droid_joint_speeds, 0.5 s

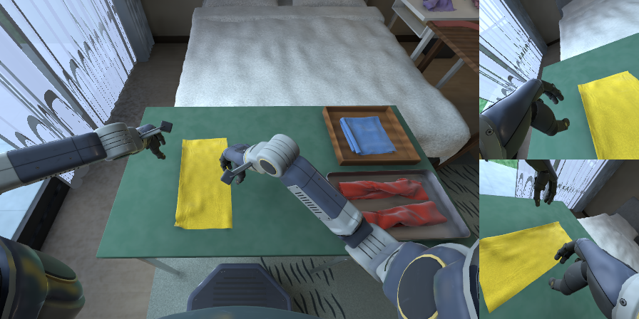R joints 31 27 -72 108 24 -76 20, 394 22 903, -5 11 -99, 83 56 2, 40, tips 15 20 124, 24 74 126, 6 74 125, -10 41 66, -21 39 59. L joints 63 82 -114 105 35 -51 89, 487 254 903, 8 -16 -98, -95 -32 -2, 40, tips 15 -19 124, 24 -74 125, 6 -74 125, -10 -40 66, -21 -40 59. Torso joints 609. Base. Head 0 57. Camera 71 1 1461, 56 0 -83, 0 -100 0

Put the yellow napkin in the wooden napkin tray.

[0.13, -0.10, 0.14, -0.02, -0.27, -0.04, 0.31, 0.59, 0.000, 0.000, 0.000, 0.000, 0.000, 0.000, 0.000, 0.000, 0.000, 0.000, 0.000, 0.000, 0.000, 0.000, 0.000, 0.21, 0.26, -0.24, 0.13, 0.19, 0.62, -0.55, 0.58, 0.000, 0.000, 0.000, 0.000, 0.000, 0.000, 0.000, 0.000, 0.000, 0.000, 0.000, 0.000, 0.000, 0.000, 0.000, 0.000, 0.000, 0.000, 0.000, 0.00, 0.00]
